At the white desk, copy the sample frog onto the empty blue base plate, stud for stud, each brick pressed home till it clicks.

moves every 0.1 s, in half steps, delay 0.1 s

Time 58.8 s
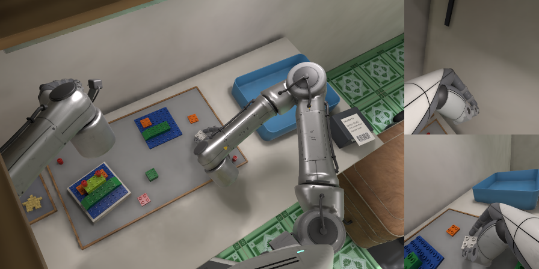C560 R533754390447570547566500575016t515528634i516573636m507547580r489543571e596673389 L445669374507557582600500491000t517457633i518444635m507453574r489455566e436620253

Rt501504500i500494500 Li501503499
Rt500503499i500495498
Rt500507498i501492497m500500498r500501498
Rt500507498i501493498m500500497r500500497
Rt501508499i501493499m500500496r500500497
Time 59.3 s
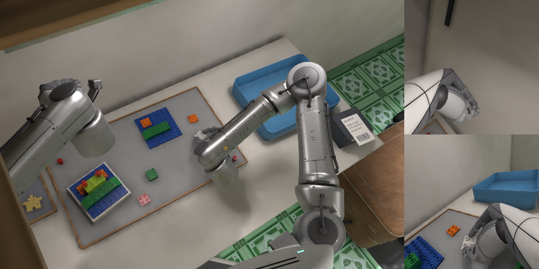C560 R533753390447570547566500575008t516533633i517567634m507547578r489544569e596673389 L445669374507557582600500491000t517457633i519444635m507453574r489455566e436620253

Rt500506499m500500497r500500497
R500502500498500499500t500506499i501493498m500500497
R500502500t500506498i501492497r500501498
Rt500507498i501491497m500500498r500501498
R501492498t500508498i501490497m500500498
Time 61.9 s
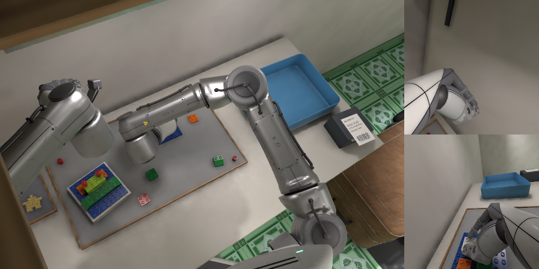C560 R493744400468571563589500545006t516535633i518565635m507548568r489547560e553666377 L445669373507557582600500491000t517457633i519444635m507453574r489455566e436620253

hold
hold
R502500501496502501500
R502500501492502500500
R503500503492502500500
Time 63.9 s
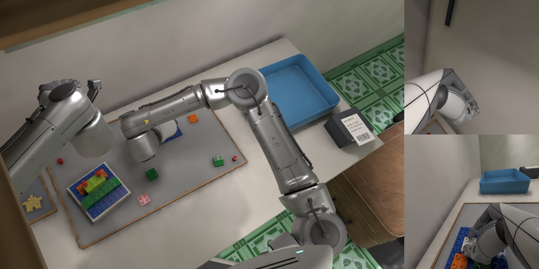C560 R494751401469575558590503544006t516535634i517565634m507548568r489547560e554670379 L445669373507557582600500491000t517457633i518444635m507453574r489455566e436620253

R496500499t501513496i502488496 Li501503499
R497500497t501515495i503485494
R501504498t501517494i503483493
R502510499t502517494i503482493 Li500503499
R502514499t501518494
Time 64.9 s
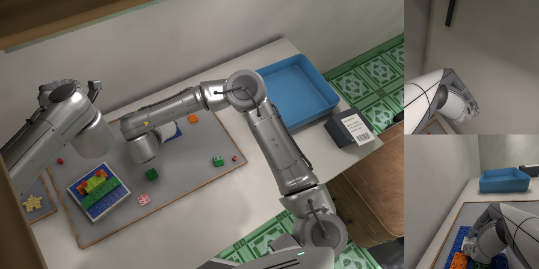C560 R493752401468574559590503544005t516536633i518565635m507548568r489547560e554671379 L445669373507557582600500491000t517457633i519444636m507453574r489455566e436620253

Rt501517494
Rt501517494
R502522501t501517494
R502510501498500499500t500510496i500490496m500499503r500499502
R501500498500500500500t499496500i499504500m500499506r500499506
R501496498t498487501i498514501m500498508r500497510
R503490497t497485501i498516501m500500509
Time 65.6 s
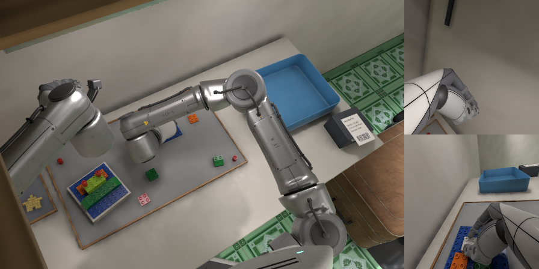C560 R493752401468574559590504543006t516535633i518566634m507547572r489545564e554671379 L444669374507557582600500491000t517457633i519444636m507453574r489455566e436621253

R507474492t497484501i498514501r500499505
R511458491500496500500t499494500i499505500m500501504
R525458499500482500500t500499500
R538466511502470501500t500502500i500499500
R545478516501464502500
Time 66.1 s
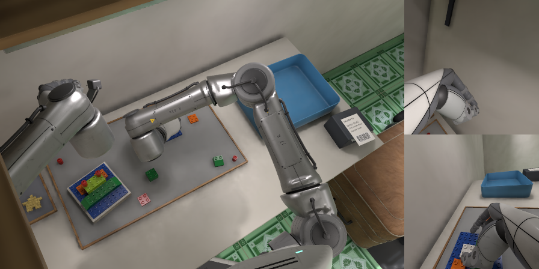C560 R497744400464574557586503551029t513520634i516582635m507547580r489544571e558665379 L444669373507557582600500491000t517457633i519444636m507453574r489455566e436620253

R545486516501462502500
R544490515502460501500
R542492514502460501500
R540496514502460501500
R540498514502460501500
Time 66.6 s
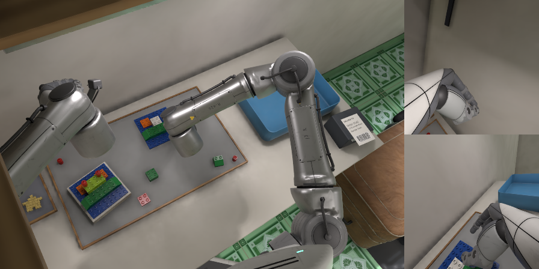C560 R507741404445573541563503578027t514521634i516581636m507547580r489544571e581657384 L445669374507557582600500491000t517457633i519444636m507453574r489455566e436620253

R538498513500460500500
R538498513499460502500
R538498513501460502500e597494491
R537500515501460502500e591496488
R535502515502460501500e590498485
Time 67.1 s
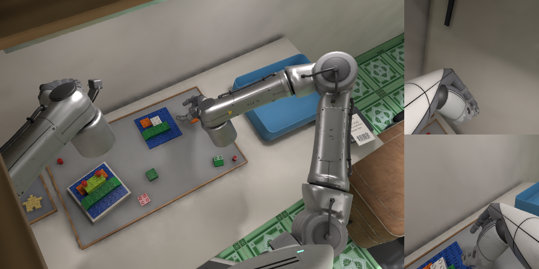C560 R516742407433572519531503595027t514521634i516581636m507547580r489544571e607655383 L445669374507557582600500491000t517457633i519444636m507453574r489455566e436621253

R535504515502460501500e582502483
R535504515501460502500
R537506517501460502500e575512480
R537508517502460501500e566520482
R537512517500460500500e555520485
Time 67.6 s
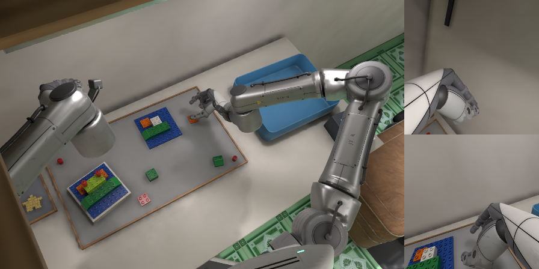C560 R525743410430571495494501600027t514521634i516581636m507547580r489544571e628656378 L445669374507557582600500491000t517457633i519444636m507453574r489455566e436620253

R537516517499462502500e532512491
R533518516501466502500e509502497
R526518512501472502500e495500503
R519516508500480500500
R510508503500490500500
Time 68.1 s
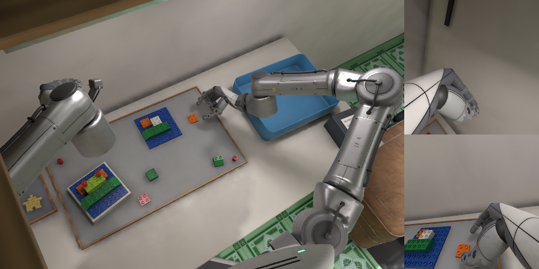C560 R533748413434570474464500593027t514521634i516581636m507547580r489544571e636658376 L445669374507557582600500491000t517457633i519444636m507453574r489455566e436620253

hold
hold
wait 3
R497498497
hold
hold
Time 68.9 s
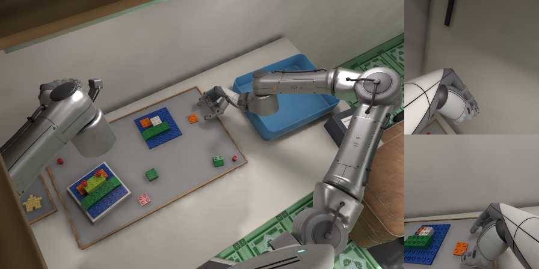C560 R534749413434570473462501593027t514521634i516581636m507547580r489544571e636658376 L445669374507557582600500491000t517457633i519444636m507453574r489455566e436620253

hold
R490508493t500503500i500496500
R478520489t500504500i500494500
R470528487i500494500
R472528488t500504500i500495500e490548518
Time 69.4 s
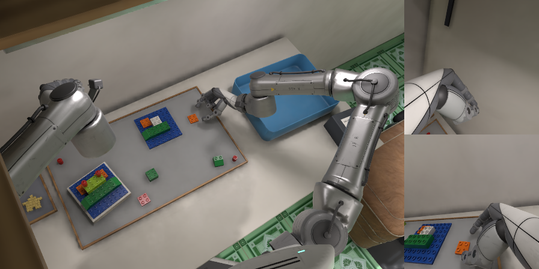C560 R532751412435571473462501593024t514523634i516578636m507547580r489544571e635660377 L445669374507557582600500491000t517457633i519444636m507453574r489455566e436620253

R479520487t500504500
R486514490 Lt500498499
R492506493t500503499i501494499
Rt501511498i502487497m500500497r500500497
R499498498t500499500i500499500m499500500r500499500
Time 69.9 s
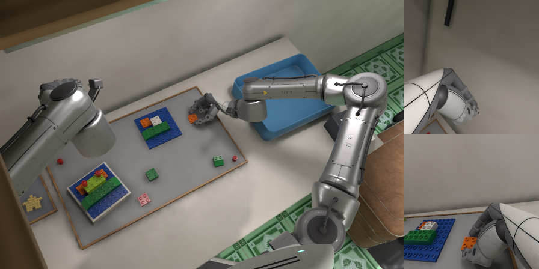C560 R527757410435571473462501593016t515528634i516572635m507547580r489544571e634669380 L445669374507557582600500491000t517457633i519444635m507453574r489455566e436620253

Rt500499501i499505501r500500501
Ri499505501m500500502
Rt500502500i500498500
Rt501509498i501490498m500500498r500500498
Rt500507498i500492498m500500496r500500497
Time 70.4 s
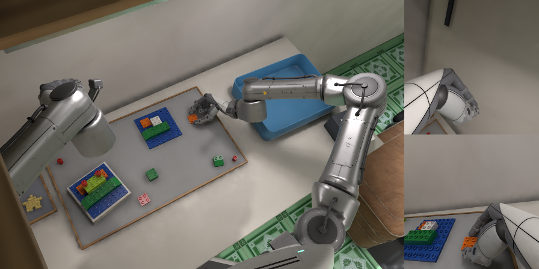C560 R527757410435570473462501593014t515529634i517571635m507547580r489544572e634669380 L445669374507557582600500491000t517458633i519444635m507453574r489455566e436620253

Rt500506499i500494499r500500497
Rt500504499i501495499m500500497r500500497
Rt500505499i501494498m500500497r500500497
Rt500506499i501493498m500500497r500500497 Lt501497499
Rt500507498i501492497m500500497r500500497
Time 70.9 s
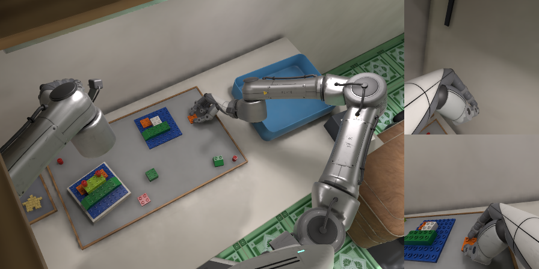C560 R527756410434570473462501593006t516535633i517565635m507548575r489544566e634669380 L445669374507557582600500491000t517458633i519444635m507453574r489455566e436620253

R499496498t500508498i501491497m500500497r500501497
R499482498t500509497i501490496m500500497
R495466496500498500500t500510497i501489496r500501499
R476452495t500507498i501492497m500500498r500501498
R453450496500496500500t500505499i501494499m500501498
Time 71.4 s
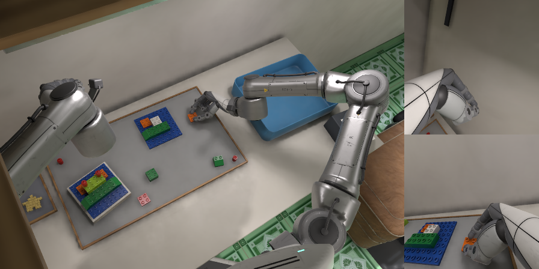C560 R525751410435570472461501592006t516534633i517565634m507548570r489545563e632663379 L445669374507557582600500491000t517457633i519444635m507453574r489455566e436620253

R428462497501492498500t500505499m500501498r500501498
R411476498502490499500t500505499
R409490498502492501500t500505498m500500499r500501499
R420498497500494500500t500506498i501494497
R441504495t500509498i501492497
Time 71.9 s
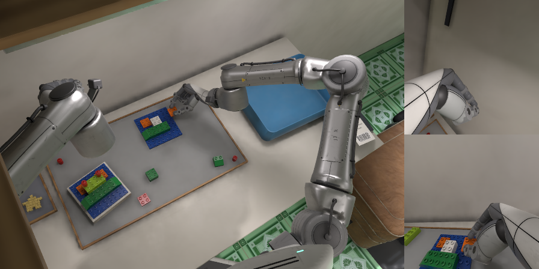C560 R506746410437571468456501590006t516534633i517564635m507549568r489546561e615656383 L445669374507557582600500491000t517457633i519444635m507453574r489455566e436620253

R457506496502498501500t500507499i501494498
R478506498t500507498
Rt500505498i501495498
Rt500505498
R501498496500500500500t500505498
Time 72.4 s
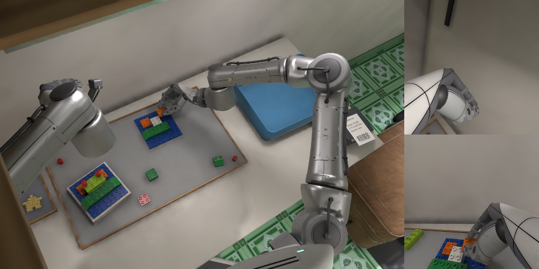C560 R498747410437571467454500589006t516534633i518564634m507549568r489547560e605658385 L445669374507557582600500491000t517457633i519444635m507453574r489455566e436620253

R501498496t500505499
hold
hold
Rt500506499
Rt500506499
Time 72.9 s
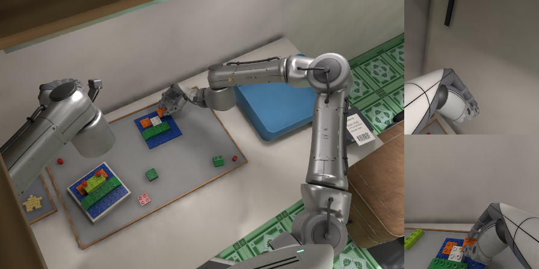C560 R498747410437571467454500589006t516534633i518564634m507549568r489547560e605658385 L445669374507557582600500491000t517457633i519444635m507453574r489455566e436620253

R502498499t500506499
Rt500505498
Rt500505498
Rt500505498
hold
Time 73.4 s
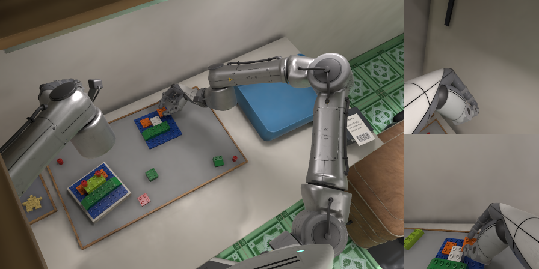C560 R499747410437571467454500589006t516534633i518564634m507549568r489547560e606658385 L445669374507557582600500491000t517457633i519444635m507453574r489455566e436620253

R499500498499500498500
R499502498498498493500
R496502499495498490500
R498500501495498488500
R499504502497498489500t500507498i500494498
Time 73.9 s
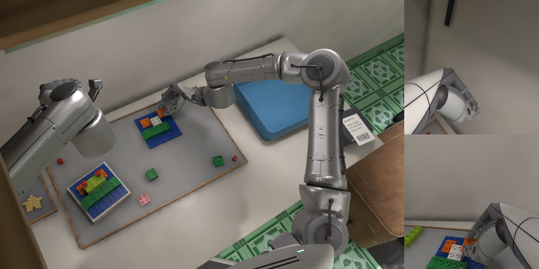C560 R498748410441573465453505588006t516534633i518564634m507549568r489547560e599653383 L445669374507557582600500491000t517457633i519444635m507453574r489455566e436620253

R500512500t500506499i500495499
R500518500t500506499
R502522499t500505499
R501518496t500505498
R499512496t500505498
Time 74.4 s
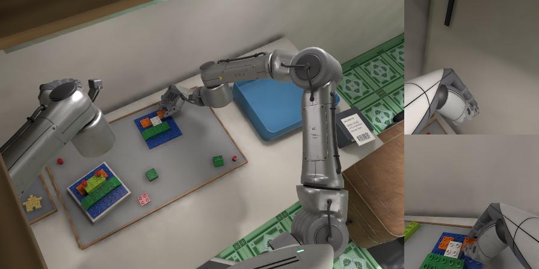C560 R498752410444575463453508588006t516535634i517565635m507549568r489547560e592651382 L445669374507557582600500491000t517457633i519444635m507453574r489455566e436620253

R495504494t500505498
R495502494t500505499
Rt500505499
R503498497t500505499
R505498497t500506499i501493498
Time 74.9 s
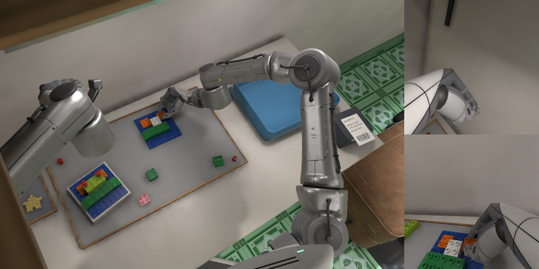C560 R498754410444575463453508588006t516535633i517565635m507548568r489547560e593653383 L445669374507557582600500491000t517457633i519444635m507453574r489455566e436620253

Rt500505499i501494498
R502498501t500505498
R501500502t500505498
R499498502t500505498
R496498499t500506499
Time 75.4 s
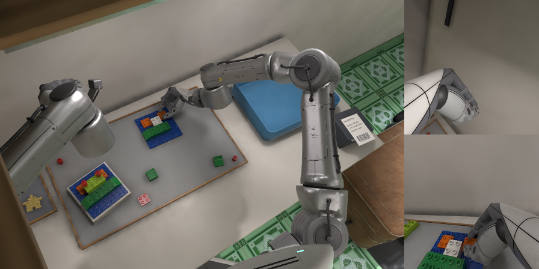C560 R498754410444575463453508588006t516534633i517564634m507548568r489547560e593653383 L445669374507557582600500491000t517457633i519444635m507453574r489455566e436620253

R497502497t500506499
R499506496t500506499
R504512495t500507498i501494498
R504516495t500509497i501492497
R501520496t500510497i501489497
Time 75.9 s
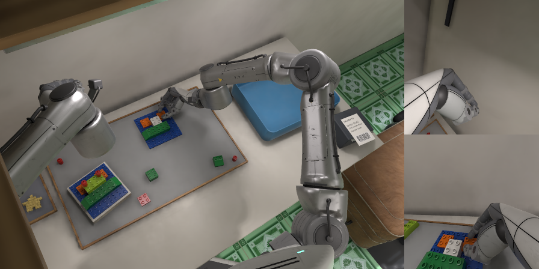C560 R498754410444575464453507588006t516535633i517565635m507549568r489547560e593654384 L445669373507557582600500491000t517457633i519444635m507453574r489455566e436620253

R501522496t501512496i502487495
R501524496t501515495i502485495
Rt501517494i502484494
Rt501518494
Rt501518494
Rt501518494
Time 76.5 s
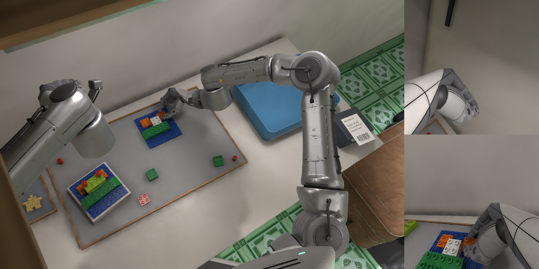C560 R498755411443574464453507588006t516533633i518564634m507549568r489547560e594656385 L445669373507557582600500491000t517457633i519444635m507453574r489455566e436620253

R502516494t500514496i501489496m500500501r500500501
R501504496500500500500t498495501i499508502m500498504r500498504
R501496496t495474502i498530503m500498509r500497507
R501494496t495468501i499538502m500499510r500499506
R501482496t495468499i499535499r500499506 Lt500496500
R504462499t498484498i500514498m500501504r500499505
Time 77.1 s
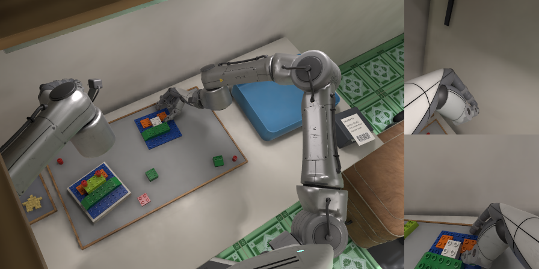C560 R498755410443574464453507588046t512508635i516595637m507546578r489544567e595654384 L445669374507557582600500491000t517457633i519444635m507453574r489455566e436620253

R490446491499502502500t499495499i500503499
R458444473498502506500 Lt501497499
R427454457497504510500
R409472448496504513500
R404488442495506515500
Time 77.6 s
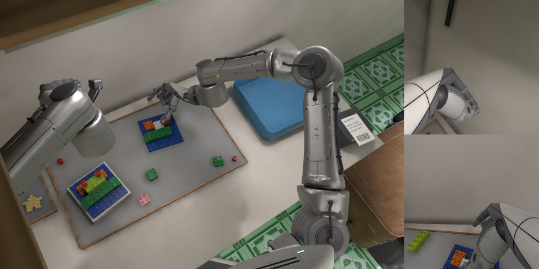C560 R490743406440571464454506589060t510499634i516603635m507547580r489543572e592649382 L445669373507557582600500491000t517457634i519444636m507453574r489455566e436620253

R405500440495506515500e488604534
R410510446497506516500e475608528
R415520450497506516500e463606520
R429526458496506513500
R450528471497504510500
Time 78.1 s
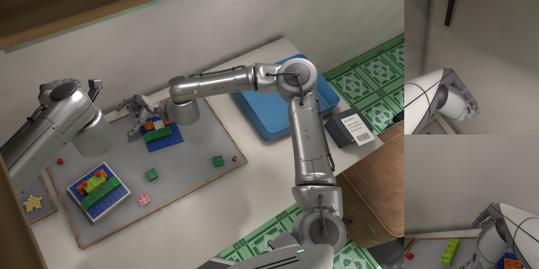C560 R463744391429561465458504591060t510499634i516603635m507547580r489543572e585675389 L445669374507557582600500491000t517457634i519444636m507453574r489455566e436620253

R472522483
R490510491
hold
hold
R501500498
